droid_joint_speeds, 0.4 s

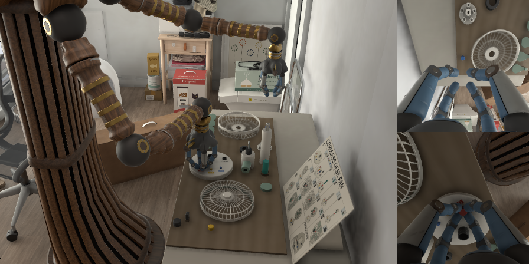R joints 41 36 -104 101 34 -91 -40, 487 -5 830, 0 0 -100, -27 96 0, 14, tips 0 -17 177, 17 0 177, 0 17 177, -16 0 177. L joints 46 63 -79 67 61 -89 64, 790 407 999, 0 0 -100, -70 -71 0, 33, tips 0 26 179, 26 0 178, 0 -26 178, -27 0 178. Torso joints 533. Base. Camera 623 -1470 1886, -9 85 -52, 99 10 0

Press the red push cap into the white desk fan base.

[0.02, 0.01, 0.00, 0.07, 0.00, -0.05, 0.03, 1.00, 0.000, 0.000, 0.000, 0.000, 0.000, 0.000, 0.000, 0.000, 0.000, 0.000, 0.000, 0.000, 0.02, -0.01, -0.01, 0.04, -0.01, -0.01, 0.02, 0.83, 0.000, 0.000, 0.000, 0.000, 0.000, 0.000, 0.000, 0.000, 0.000, 0.000, 0.000, 0.000, 0.003, 0.000, 0.000, 0.000]
